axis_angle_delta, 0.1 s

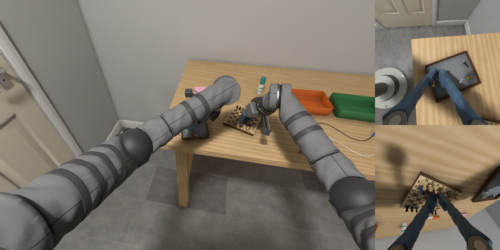R 751 -90 35, 41 29 -86, -45 89 9, 4. L 649 122 50, 11 45 -88, 97 -24 0, 6. Camera 99 17 629, 68 15 -71, 21 -98 0

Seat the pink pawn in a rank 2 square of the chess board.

right position: 0.0 -0.1 0.0; gripper: 0.8
left position: 0.0 0.0 0.0; rotation: -0.09 0.84 0.53 0.1; gripper: 1.2
